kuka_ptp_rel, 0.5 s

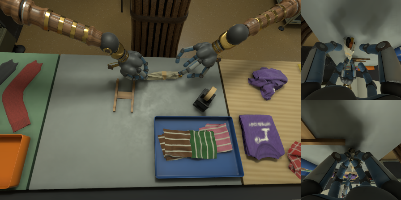R joints 60 78 -140 131 46 -34 -48, 370 -97 34, 0 51 -86, -70 61 36, 3, tips 0 -9 180, 13 4 180, -2 13 177, -15 2 179. L joints 92 65 -137 138 54 -47 -72, 347 122 82, 10 -61 -79, 61 67 -43, 80, tips 0 50 179, 49 0 179, 0 -50 179, -49 0 179. Torso joints 427. Base. Camera 824 -112 800, -37 7 -93, 1 100 7

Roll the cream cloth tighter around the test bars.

R: PTP_REL {A1 0.03, A2 -0.03, A3 -0.01, A4 0.03, A5 -0.06, A6 -0.04, A7 0.01}
R: GRIP(0.0)
L: GRIP(72.6)
L: SET_thumb({thumb_x 0.0, thumb_y -9.1, thumb_z 3.1})
L: SET_index({index_x -4.9, index_y -0.1, index_z 0.7})
